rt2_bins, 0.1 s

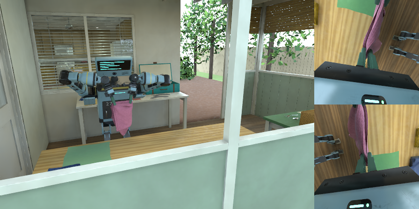R 415 -55 1105, 24 26 -94, 96 5 26, 8. L 419 76 1109, 25 -26 -93, -97 -2 -25, 7. Base. Camera 2095 -261 1547, -91 31 -26, 33 94 -2

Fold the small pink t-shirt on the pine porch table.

0 129 128 122 127 130 129 237 128 128 122 128 131 128 238 128 128 128
